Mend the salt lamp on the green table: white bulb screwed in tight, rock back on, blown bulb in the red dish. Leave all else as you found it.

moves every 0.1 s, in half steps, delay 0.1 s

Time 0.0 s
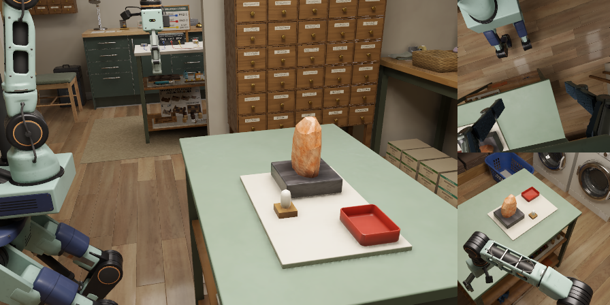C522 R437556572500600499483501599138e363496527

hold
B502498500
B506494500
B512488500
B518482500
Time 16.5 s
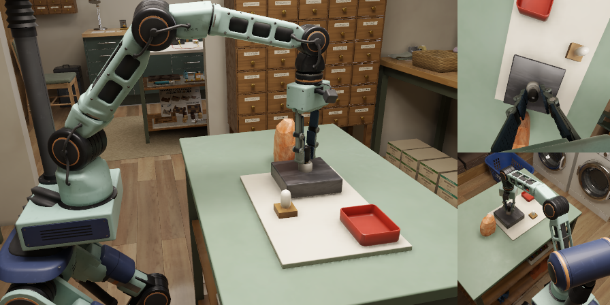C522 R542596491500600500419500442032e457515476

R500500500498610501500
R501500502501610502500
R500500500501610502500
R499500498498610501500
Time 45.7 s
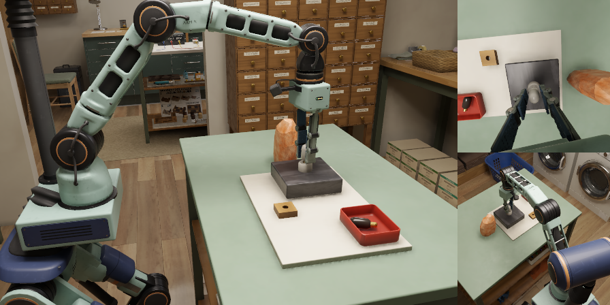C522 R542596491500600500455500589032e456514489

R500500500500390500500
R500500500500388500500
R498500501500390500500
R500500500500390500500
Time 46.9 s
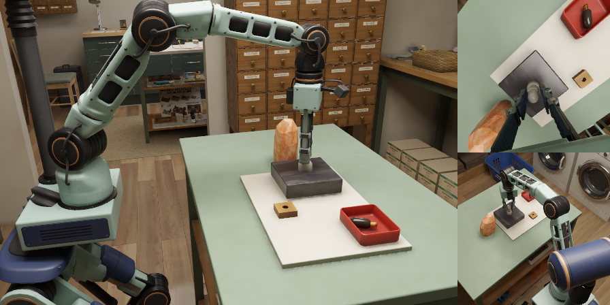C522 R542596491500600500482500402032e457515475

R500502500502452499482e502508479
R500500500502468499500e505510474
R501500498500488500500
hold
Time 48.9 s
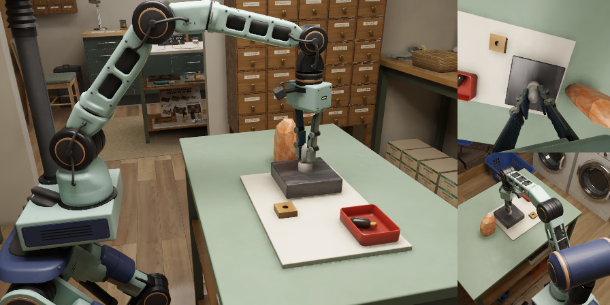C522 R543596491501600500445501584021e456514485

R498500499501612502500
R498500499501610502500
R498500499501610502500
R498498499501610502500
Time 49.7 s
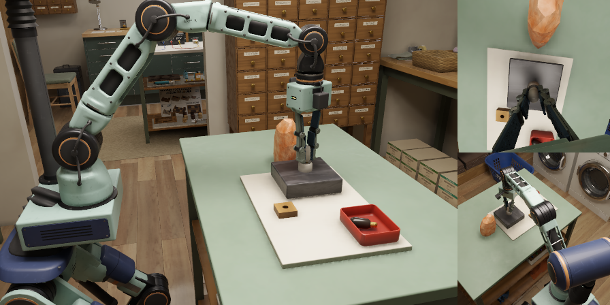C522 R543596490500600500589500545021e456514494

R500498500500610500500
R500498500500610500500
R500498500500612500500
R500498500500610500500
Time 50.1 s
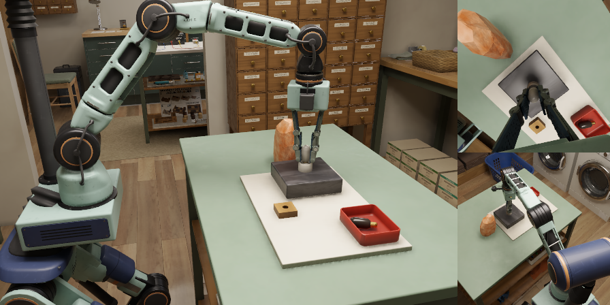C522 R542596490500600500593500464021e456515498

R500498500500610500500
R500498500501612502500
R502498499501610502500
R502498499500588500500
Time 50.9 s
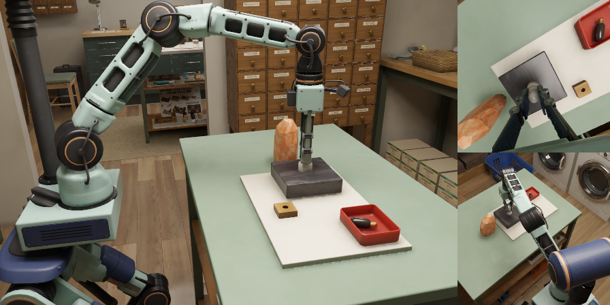C522 R542597491500600500490500400021e457518507

hold
hold
R501498498500498500511
R501498498499490498500
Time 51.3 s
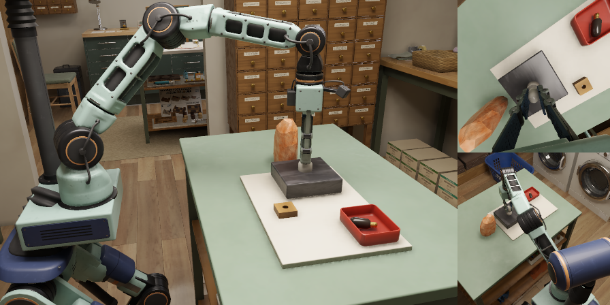C522 R542596491500600500487500401022e457519509

R500500500500452500500
R499502502500410500500
R500500500500392500500
R499498498500388500500
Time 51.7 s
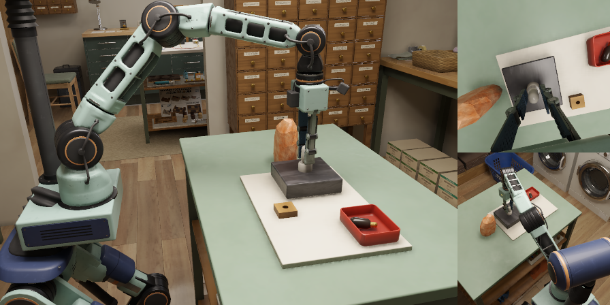C522 R542596490500600500532500405032e457518507

R500500500500392500500
R500502500500388500500
R500500500500390500500
R500500500500388500500
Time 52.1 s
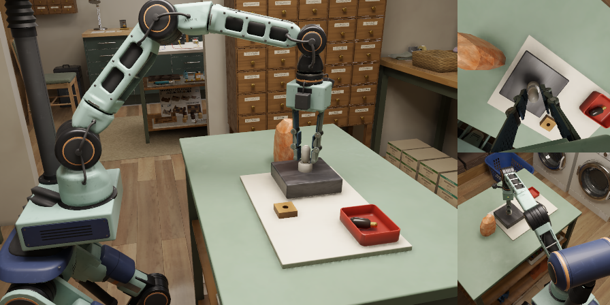C522 R542596490500600500592500460032e457516502

R500500500502390499500
R498500501502388499500
R500500500500392500500
R500500500500390500500
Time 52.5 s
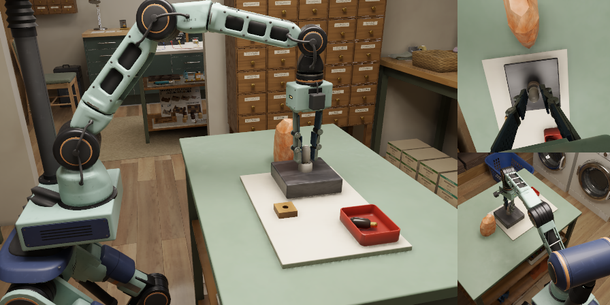C522 R542596490500600500591500541032e456515497

R500500500500388500500
R500500500500390500500
R500500500500390500500
R500500500502390499500
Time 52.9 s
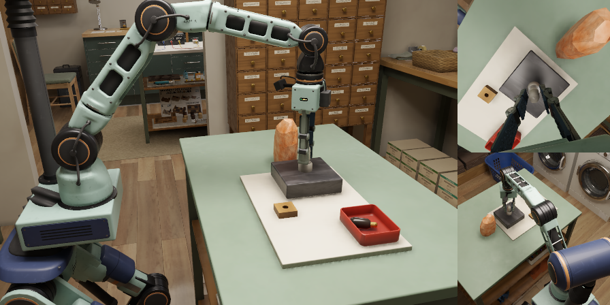C522 R542596491500600500530501595032e456514493

R500500500502390499500
R500500500500388500500
R500500500499390498500
R500500500501388498500
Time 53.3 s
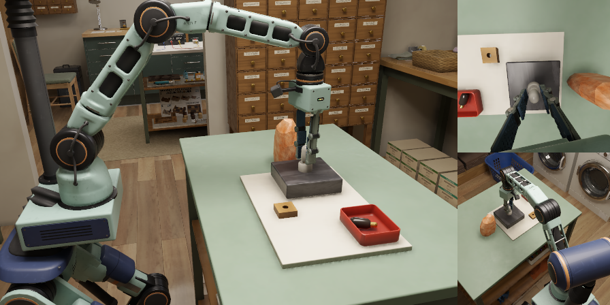C522 R542596490500600500450500586032e456514488

R500500500500390500500
R500500500500390500500
R500500500500388500500
R499500498500388500500
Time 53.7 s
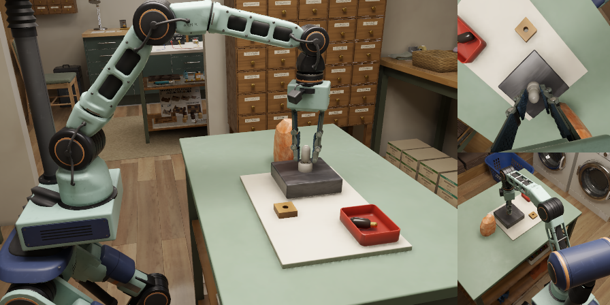C522 R543596491500600500402500521032e456514484

R500502500500388500500
R500502500501390498500
R500500500501388498500
R500498500500390500500
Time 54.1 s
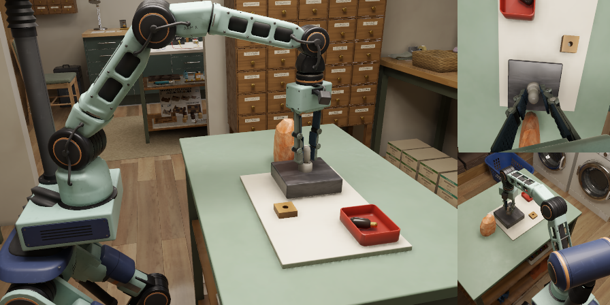C522 R542596490500600500419500441032e457514479

R499500502500388500500
R500500500502394499500
R499500498499414498500
R500502500500438500500
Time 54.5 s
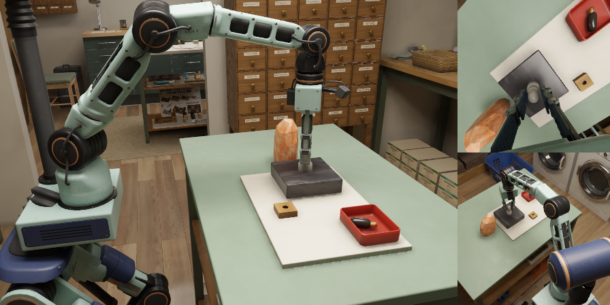C522 R542596490500600500486500401032e457516475

R499500502500454500481e504508476
R500500500500478500500
R499500498502494499500
R501500502
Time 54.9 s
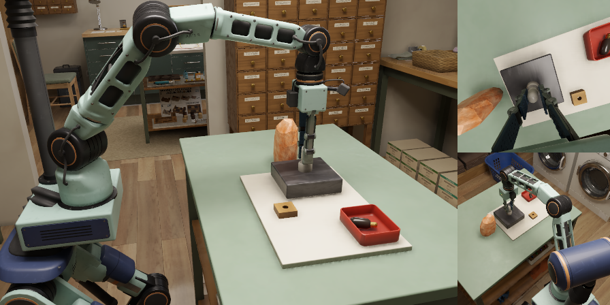C522 R542596491500600500513500401023e458517471

R500500500500518500500
R500500500500562500500
R500500500500596500500
R502500499501608502500
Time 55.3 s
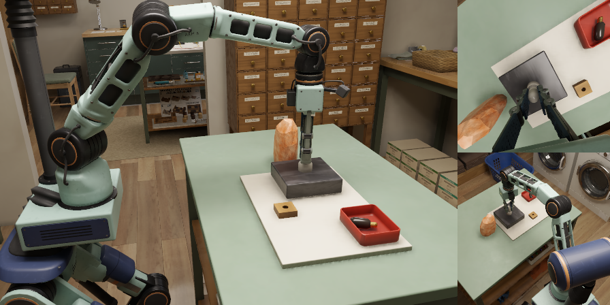C522 R542597491500600500484500401021e457516472

R501500498501612502500
R501500498499610502500
R499500498498612501500
R499500498498612501500
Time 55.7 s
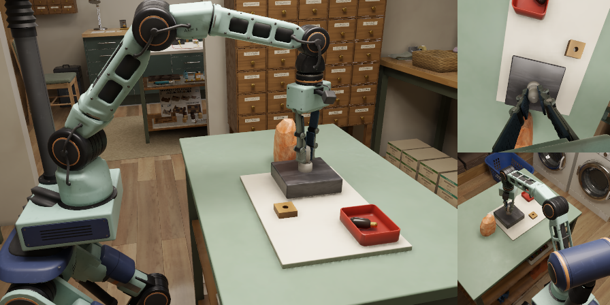C522 R542597491500600500416500446021e457515477

R499500498499610502500
R499500498499608502500
R499500496499612502500
R499500496499612502500
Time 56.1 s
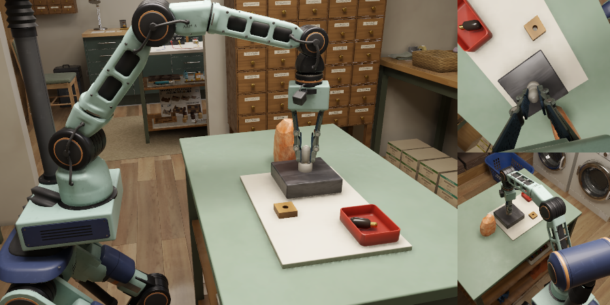C522 R543597491501600500404501526021e456514481

R499500496499610502500
R499500496501612502500
R497500497501612502500
R498500499501610502500
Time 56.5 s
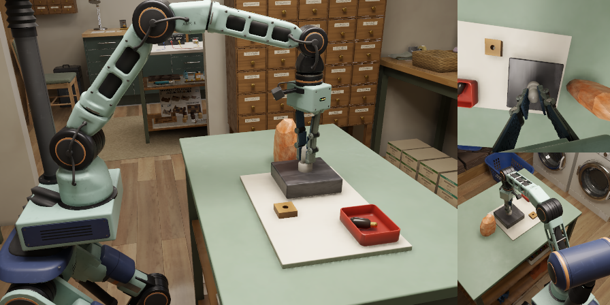C522 R543597491501600500455501589021e456514486

R498500499501610504500
R498500499501610504500
R498500499501610502500
R498500499500612500500
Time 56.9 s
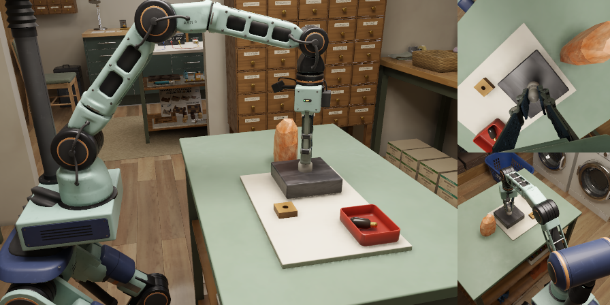C522 R543597491500600500535500594021e456514490

R498500499501612502500
R498498501501610502500
R498498501500610500500
R498498501500612500500
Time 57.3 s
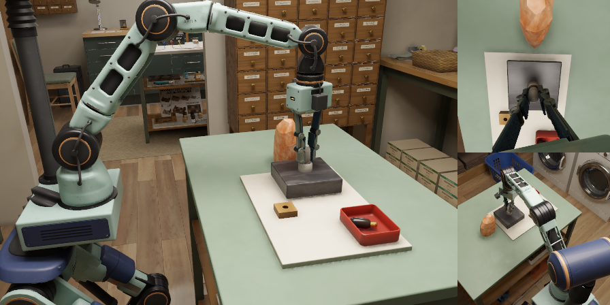C522 R543597490500600500593500536021e456514494

R500498500501610502500
R500498500501612502500
R500498500498610501500
R500498500498610501500
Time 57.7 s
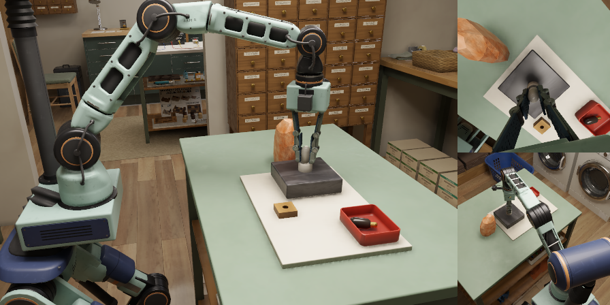C522 R542597490500600500589500455021e456515499

R500498500500612500500
R502498499500612500500
R502498499501604502500
R502498499500584500500
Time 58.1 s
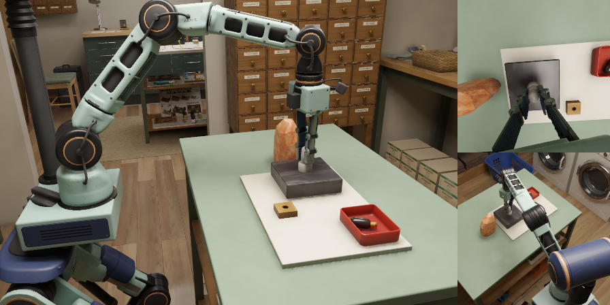C522 R542597491500600500528500404022e456516504

R499500498498558501500
R499500498498530501500
hold
hold
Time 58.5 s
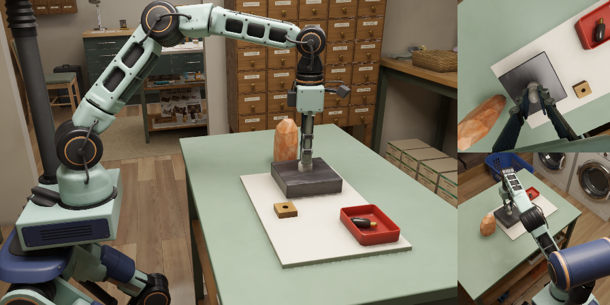C522 R542597491500600500493500400021e457518506

R499498498500500500514
hold
R500496500
R501492502500496500506
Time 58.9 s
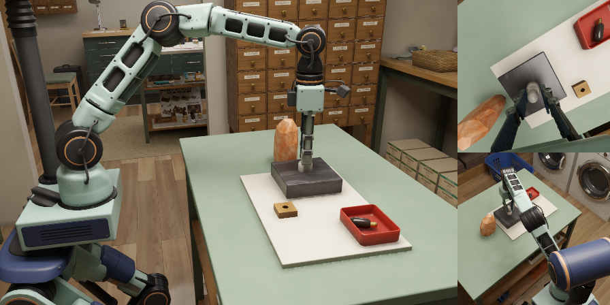C522 R542597490500600500493500400036e457518506

R501472502500476500500
R500446500500450500504
R499428502500434500500
R499424511500426500511
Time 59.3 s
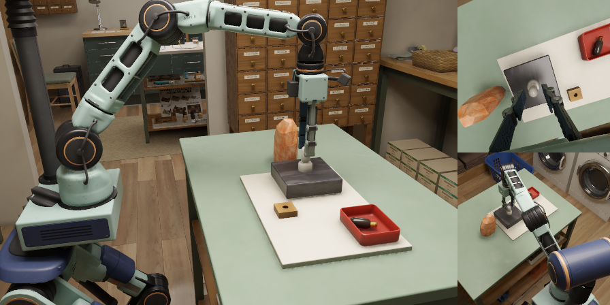C522 R542588490500600500518500402043e456516504

R497436526500424500500
R492458544500424500521
R488478566500422500500
R485492579500424500525
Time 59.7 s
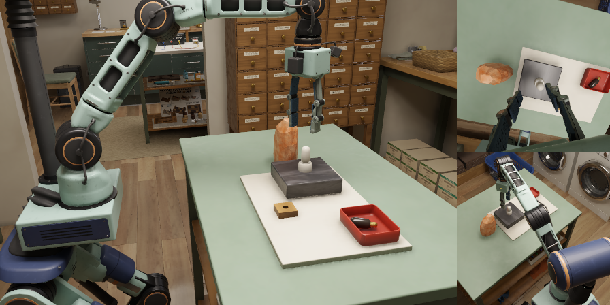C522 R541576498500600500569499427065e454514502

R485500585501424502500
R485502585502426501514
R485504585502426499500
R484508583500428500500
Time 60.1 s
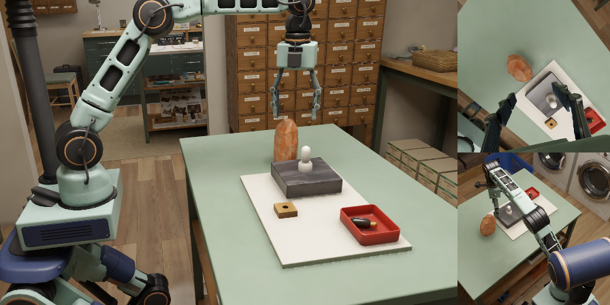C522 R538576516500600500597500476090e452513506

R487510570500440500500
R491508550502458499500
R494504524502476499500
R498502509
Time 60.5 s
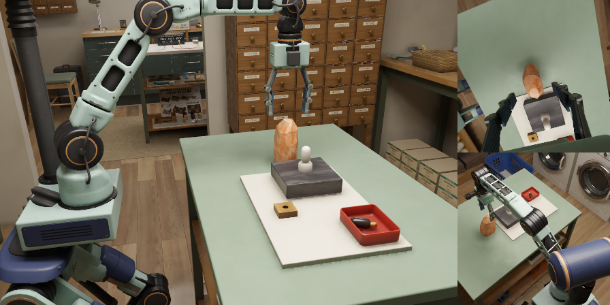C522 R535578529500600500599500516090e450513509

hold
hold
hold
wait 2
R500524500500500500495
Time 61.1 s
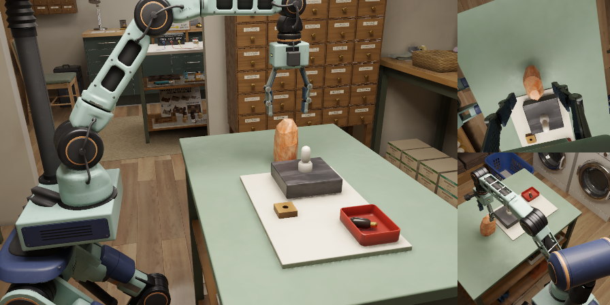C522 R535578530500600500598500518090e450513509

R500548500500500500487
R500566500
R498568501
R498560501
